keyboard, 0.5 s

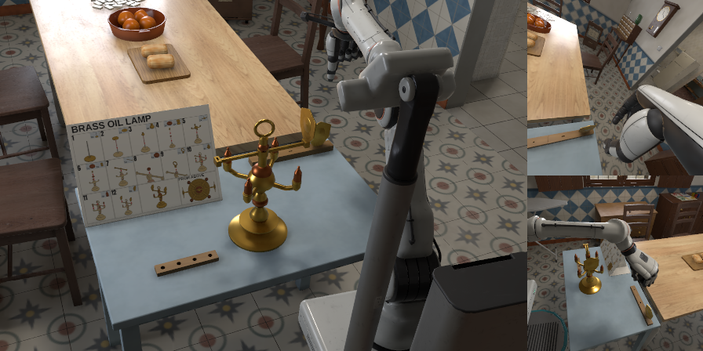R 254 850 1621, -5 100 4, 28 -2 96, 22, tips 21 36 177, 21 97 178, 9 62 105, -14 57 94, -30 56 85. Camera 1975, 3 62 79, 100 -5 0

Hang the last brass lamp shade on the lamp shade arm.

> d18 f87 w61 i1 q20 j3 x1
